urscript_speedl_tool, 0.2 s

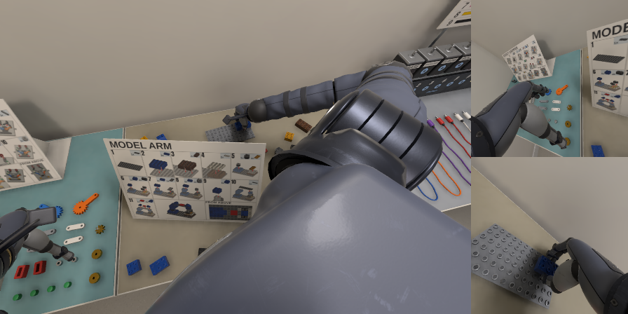R 26 662 509, -1 100 1, -32 -1 95, 25, tips 14 28 124, 24 68 125, 6 68 125, -10 43 56, -22 42 51. L -379 438 51, 0 100 0, 72 0 -69, 96, tips 15 12 123, 21 -106 124, 4 -106 125, -13 -107 122, -28 -104 102. Base. Head -46 62. Camera 687, 0 88 47, 100 0 0

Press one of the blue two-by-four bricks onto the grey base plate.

speedl(in_tool([0.001, 0.006, -0.003, 0.00, 0.00, 0.00]), a=5) # right
rq_move(228) # right
set_thumb([0.000, 0.000, 0.000]) # right
set_index([0.000, 0.000, 0.000]) # right
set_middle([0.000, 0.000, 0.000]) # right
set_ring([0.000, 0.000, 0.000]) # right
set_little([0.000, 0.000, 0.000]) # right
speedl(in_tool([0.000, 0.000, 0.000, 0.00, 0.00, 0.00]), a=5) # left
rq_move(0) # left
set_thumb([0.000, 0.000, 0.000]) # left
set_index([0.000, 0.000, 0.000]) # left
set_middle([0.000, 0.000, 0.000]) # left
set_ring([0.000, 0.000, 0.000]) # left
set_little([0.000, 0.000, 0.000]) # left
set_base([0.000, 0.000, 0.00])
set_head([0.00, 0.00])
